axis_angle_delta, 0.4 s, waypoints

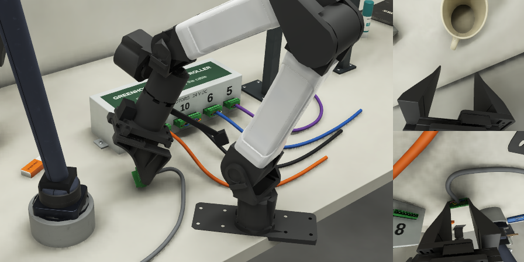R 136 -107 23, -17 42 -89, -93 -36 1, 40. L 301 239 129, 0 -4 -100, -6 100 -4, 75. Camera -773 -281 681, 85 8 -53, 12 -99 3

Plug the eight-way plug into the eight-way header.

right position: 2.6 0.5 2.1; rotation: 0.12 -0.08 -0.99 27.0; gripper: 3.1
left position: 0.0 0.0 0.0
